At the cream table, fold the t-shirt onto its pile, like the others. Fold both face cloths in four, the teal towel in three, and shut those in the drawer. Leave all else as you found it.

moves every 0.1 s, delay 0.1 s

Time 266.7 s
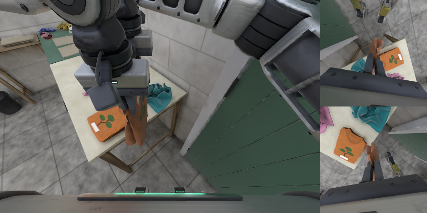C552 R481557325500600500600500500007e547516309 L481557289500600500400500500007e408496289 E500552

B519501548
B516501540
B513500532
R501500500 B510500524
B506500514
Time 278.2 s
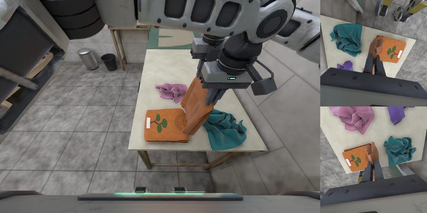C552 R541567341500600500600500501007e596525297 L541567305500600500400500500007e469504299 E500552

hold
hold
hold
hold
hold
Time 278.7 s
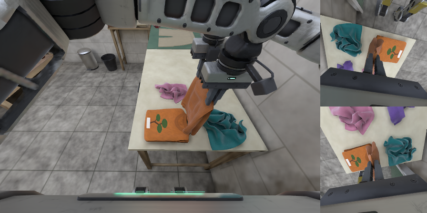C552 R541567341500600500600500501007e596525297 L541567305500600500400500500007e469504299 E500552

hold
hold
hold
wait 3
R505505500 L504505500
R510512500 L509511500
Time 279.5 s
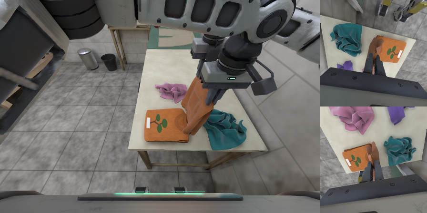C552 R541568341500600500600500501007e596526296 L541568306500600500400500500007e470504299 E500552

R513518500 L513518500
R512521501 L513521501
R508521501e506505496 L509521500499499499500
R505518500 L504518500
R501514500 L500514500
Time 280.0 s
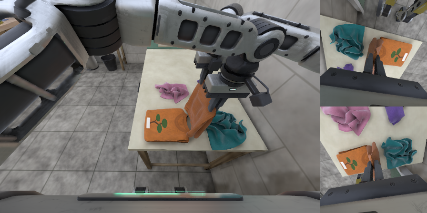C552 R546578342500600500600500501007e600529294 L546578306500600499400500499007e475511299 E500552

R497511500 L497510500
R488508500 L488508500e490497504
R479506500 L479506500
R475505500 L475505500
R476506501 L476506500
